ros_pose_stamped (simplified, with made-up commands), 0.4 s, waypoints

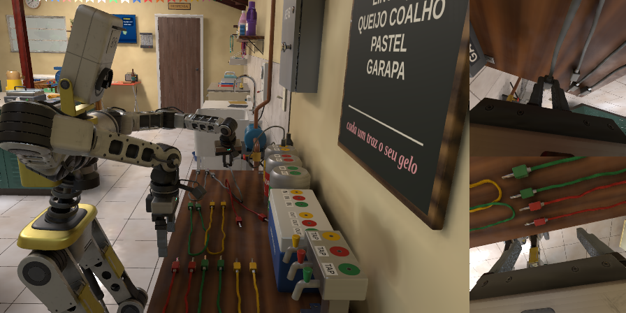R 344 -290 102, 0 0 -100, 0 -100 0, 110. L 489 433 70, 0 47 -88, -99 -13 -6, 17. Base. Camera 489 -1087 553, 2 96 -28, 100 -1 2
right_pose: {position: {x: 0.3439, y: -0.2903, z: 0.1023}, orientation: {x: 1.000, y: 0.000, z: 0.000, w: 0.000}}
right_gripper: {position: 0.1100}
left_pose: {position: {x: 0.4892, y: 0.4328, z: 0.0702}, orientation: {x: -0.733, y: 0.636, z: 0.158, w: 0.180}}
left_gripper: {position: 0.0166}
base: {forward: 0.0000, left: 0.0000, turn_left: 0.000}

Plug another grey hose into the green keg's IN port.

right_pose: {position: {x: 0.3442, y: -0.2906, z: 0.1020}, orientation: {x: 1.000, y: 0.000, z: 0.000, w: 0.000}}
left_pose: {position: {x: 0.5303, y: 0.3241, z: 0.1315}, orientation: {x: -0.818, y: 0.565, z: -0.006, w: 0.102}}
left_gripper: {position: 0.0000}
